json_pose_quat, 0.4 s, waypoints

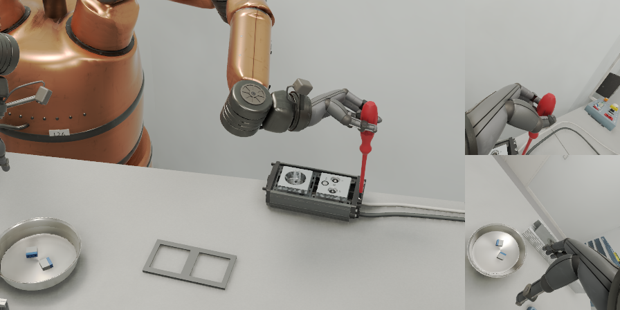R 595 113 142, 0 0 -100, 100 0 0, 81, tips 13 -10 103, 18 89 104, 3 90 105, -11 90 102. L 424 712 219, 24 92 -30, 97 -25 1, 6, tips 14 -25 104, 13 -51 105, 6 -37 61, -9 -34 55. Camera 1452 640 987, -76 -12 -64, -16 99 0
{"right": {"position": [0.595, 0.113, 0.142], "rotation": [0.000, 0.707, 0.707, 0.000], "gripper": 0.081, "thumb": [0.013, -0.010, 0.103], "index": [0.018, 0.089, 0.104], "middle": [0.003, 0.090, 0.105], "ring": [-0.011, 0.090, 0.102]}, "left": {"position": [0.424, 0.712, 0.219], "rotation": [0.361, -0.636, -0.495, -0.469], "gripper": 0.006, "thumb": [0.014, -0.025, 0.104], "index": [0.013, -0.051, 0.105], "middle": [0.006, -0.037, 0.061], "ring": [-0.009, -0.034, 0.055]}}

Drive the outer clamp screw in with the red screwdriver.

{"left": {"position": [0.424, 0.714, 0.210], "rotation": [0.347, -0.650, -0.475, -0.480], "gripper": 0.000, "thumb": [0.019, -0.065, 0.080], "index": [0.021, -0.015, 0.081], "middle": [0.006, -0.039, 0.054], "ring": [-0.009, -0.034, 0.052]}}
